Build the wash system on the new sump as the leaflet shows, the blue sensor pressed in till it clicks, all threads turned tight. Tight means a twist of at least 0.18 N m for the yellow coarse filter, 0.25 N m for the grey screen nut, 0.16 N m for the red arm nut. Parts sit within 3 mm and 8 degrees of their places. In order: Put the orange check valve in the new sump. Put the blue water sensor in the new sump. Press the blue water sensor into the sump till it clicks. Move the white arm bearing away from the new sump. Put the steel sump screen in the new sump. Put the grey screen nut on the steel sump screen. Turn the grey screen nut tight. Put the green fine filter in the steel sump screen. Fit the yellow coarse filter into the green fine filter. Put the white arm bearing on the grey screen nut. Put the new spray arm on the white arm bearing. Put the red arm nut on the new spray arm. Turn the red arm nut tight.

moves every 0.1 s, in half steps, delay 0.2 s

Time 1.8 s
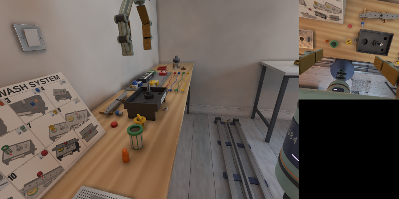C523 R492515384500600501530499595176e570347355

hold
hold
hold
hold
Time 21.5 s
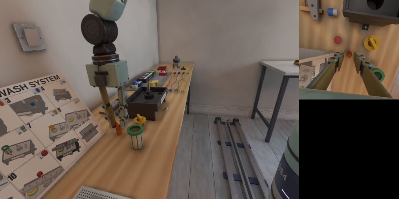C523 R464580378500600500595500470037e533402356

R500500500498500501474
hold
hold
hold
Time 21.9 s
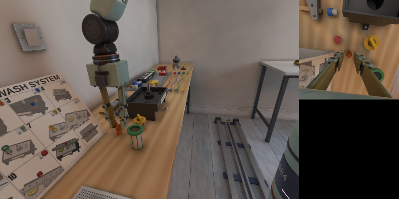C523 R464580379500600500595500470035e533402357

hold
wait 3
R501490502
R501480504
R506464517
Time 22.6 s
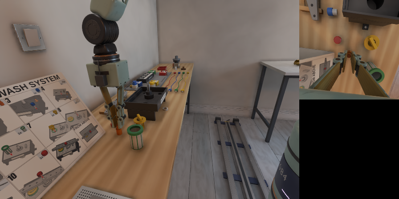C523 R464580378500600500595500470015e533402357

R511452532
R518440551
R523436566
R529436575
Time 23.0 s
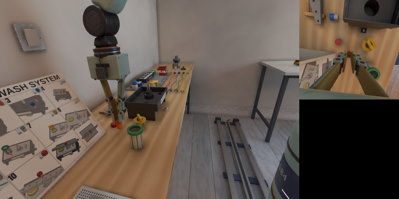C523 R466573382500600500595500470015e539399358

R529440581
R529452587
R532466591
R534480596
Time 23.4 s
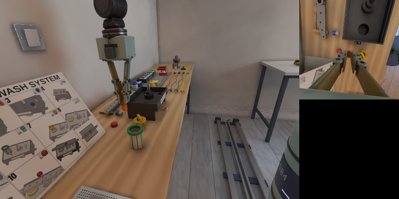C523 R471559398499600499595501470015e549393363

R535490600
R534496603
R535498600
R536502602
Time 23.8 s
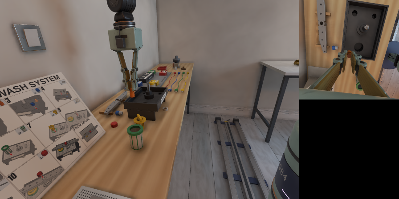C523 R478554419499600498595500470015e555393373

R536508602
R534518596
R531526587
R522536569
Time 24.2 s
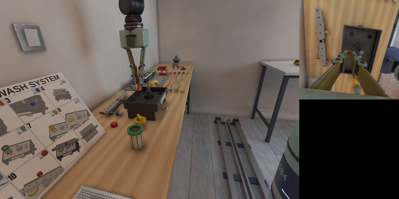C523 R485554441499600498595500470015e558396385

R517540547
R509534526
R503522509
R501510502
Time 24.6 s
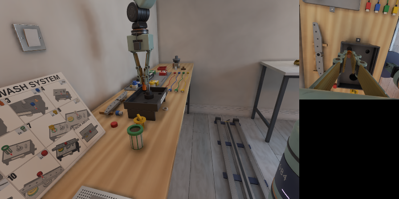C523 R490560456500600498595500470015e557401395

hold
hold
hold
R499502498
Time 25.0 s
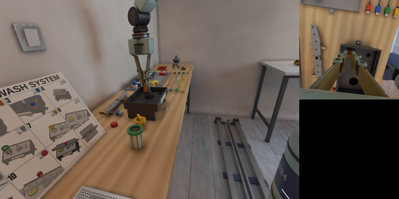C523 R490563458500600500595500470015e556402396

R499506496
R499510498
R500512500
R500512500
R500512500
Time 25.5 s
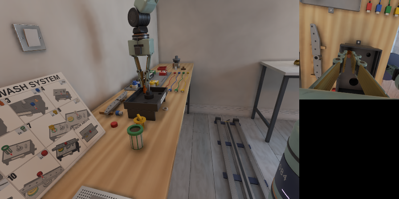C523 R490565457500600500595500470015e556403396

R500512500
R499512498
R499514498
R500514500
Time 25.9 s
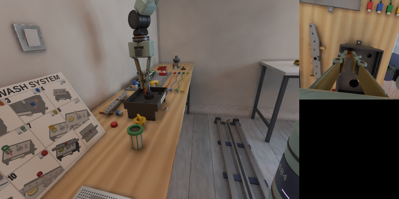C523 R490567457500600500595500470015e555404397

R500514500
R500514500
R500514500
R500514500
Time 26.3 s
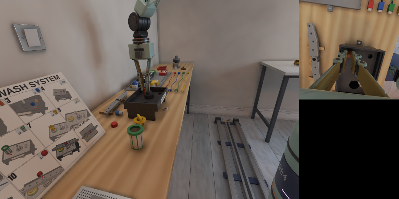C523 R490570457500600500595500470015e554405398

R499514498
R499514498
R500512500
R500508500
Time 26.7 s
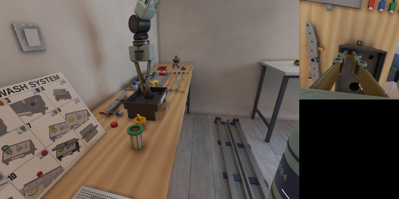C523 R490572457500600500595500470015e553406399

hold
hold
R500500500
hold
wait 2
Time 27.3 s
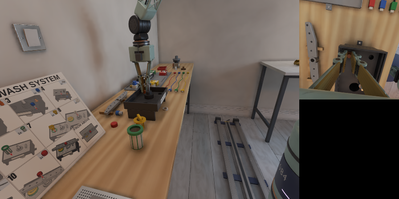C523 R490572457500600500595500470015e553406399

R500500500500500500510
R500500500500500500505
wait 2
R498502501
hold
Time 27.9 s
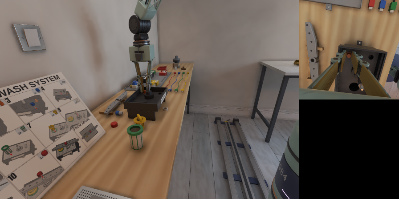C523 R490572457500600500595500470024e553406399

R500500500
R500496500
R497484499
R496464495500504500500
R492450488500514500500
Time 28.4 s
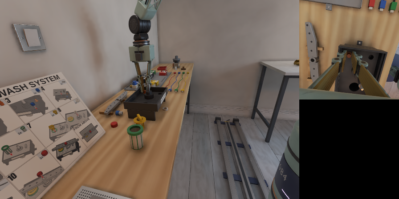C523 R490572457500600500595500470020e553406399

R480442479500528500500
R467448467499540498523
R457466456499552498500
R449486446500560500500
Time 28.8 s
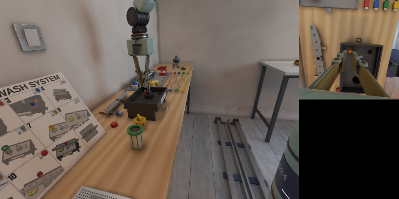C523 R489564455499600500593501463020e555402394

R443504440498562501500
R440514438498562501500
R438520439498562501500
R439522437498562501500
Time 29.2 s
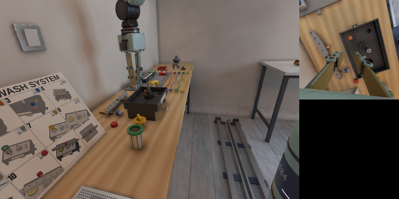C523 R479558445500600501570500429043e551400387

R443526440499562503500
R447534445499562503500
R454544453499560503500
R461554463499556503500
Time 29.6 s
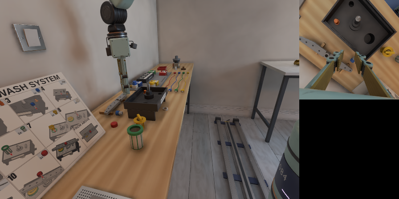C523 R465563429501600500524500403043e542404381

R476558474499544503500
R486552486499530503500
R493538492499516503500
R497520497501506502500
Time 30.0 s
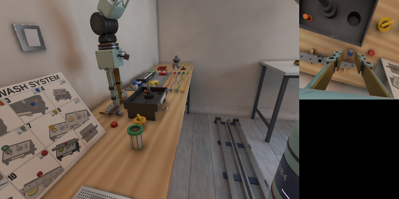C523 R457574421501600500483500401043e533410379

R502506499
hold
hold
hold
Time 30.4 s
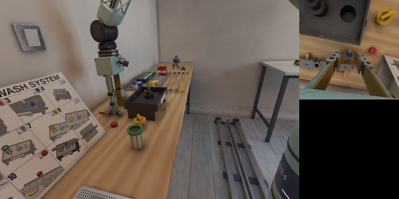C523 R456579420501600500476500403043e530412380

R500506500
R500514500500498500500
R499526498500496500500
R501532497
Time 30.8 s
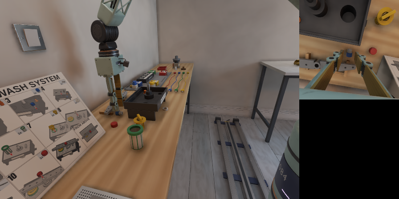C523 R456579420500600500476500403043e530412380

R502532499500498500500
R500526500
R500518500
R500512500
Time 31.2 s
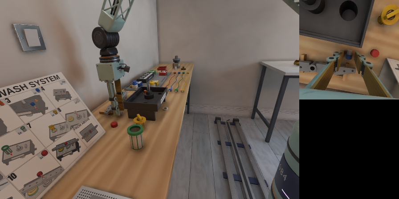C523 R456585419501600500478500402043e528416381

hold
hold
R500500500500500500477
R500500500
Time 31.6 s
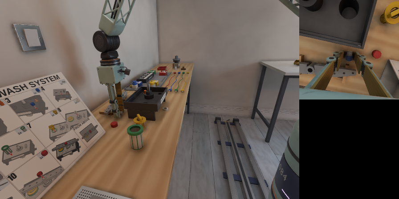C523 R456589420500600500478500402043e526417382

hold
hold
hold
hold
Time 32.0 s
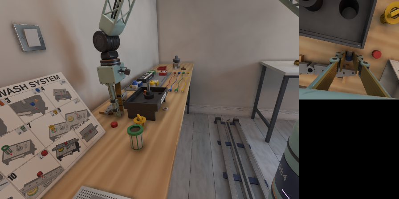C523 R456589420500600500478500402025e526417382

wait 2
R504492511500494500500
R508486529500486500500
R514480557498474501500
R520478582498462501500
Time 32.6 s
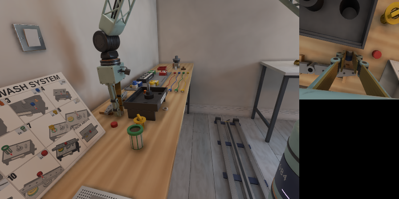C523 R456589420500600500479500402024e527417382

R526480599500454500500
R527486605503452501500
R526492603502452499500
R525492595502454499500
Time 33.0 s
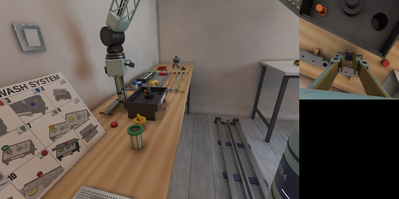C523 R460583437500600499507499400024e532417391

R519494572504466501500
R512498545504480501500
R505500520504490499500
hold
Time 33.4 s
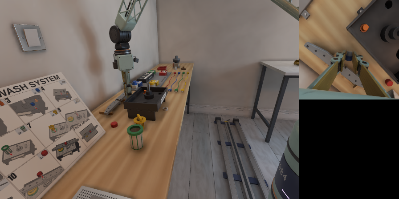C523 R465582457500600498538498408024e536421402

hold
hold
hold
R503500514500494500500
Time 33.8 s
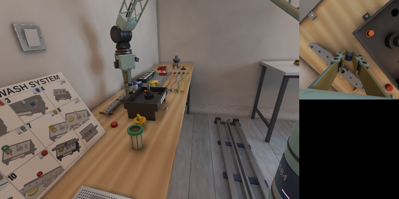C523 R465582459500600500542500409024e536421403

R506500530500486500500
R513504555500474500500
R520506574501464502500
R522510588501460502500
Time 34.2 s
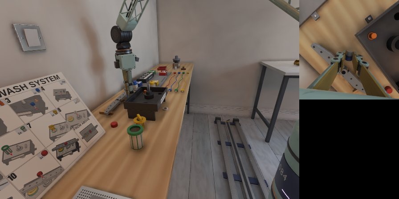C523 R466582461501600500545500411024e536422404

R523516589501458502500
R522520588503458501500
R522520581504462501500
R516518562504470501500
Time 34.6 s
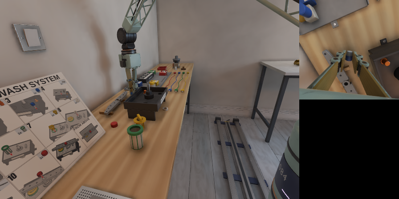C523 R470584480500600499571499429024e538429415

R511516543504478499500
R505510521
R502506506
R500504500503500501500
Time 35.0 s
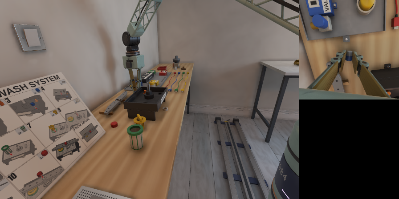C523 R473588494500600499586499448024e539436424

hold
hold
R500500500500500500515
hold
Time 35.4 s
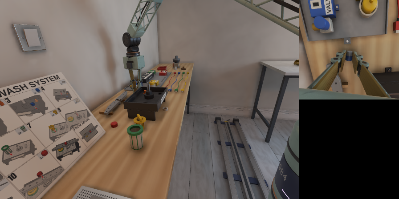C523 R474589495500600500586500449024e539436424

hold
hold
hold
R500492500
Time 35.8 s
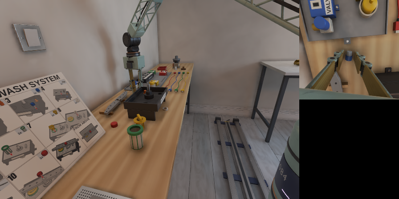C523 R474589495500600500586500449040e540436424

R499482498
R499470498503500497500
R497464497510500492500
R495466491521498486500
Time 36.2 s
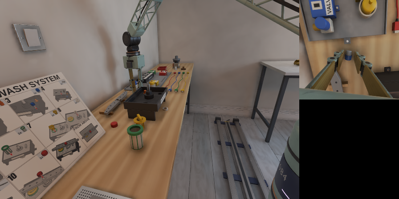C523 R474587495500600500586500449040e540435423

R493474486531498480507
R490486482540498475500
R489490481545498471500
R488496483545498471500
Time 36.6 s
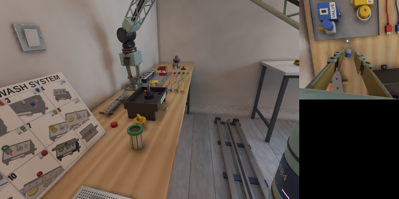C523 R473580493507599514587500450040e537429415

R488496485543498472500
R489496487536498477500
R492498490526500484500
R497498497516500490500
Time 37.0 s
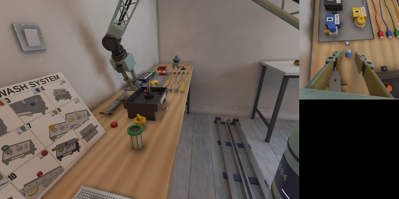C523 R471579490524587543587500451047e525430401

hold
hold
R500502500
R501506502500502500500
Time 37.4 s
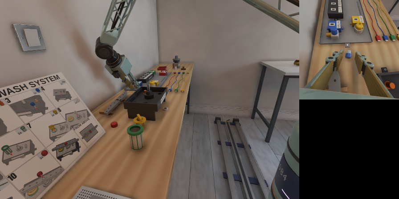C523 R470578488530579554588500452047e519433396

R502512506
R501524510500504500500
R503532514
R504534511500502500500
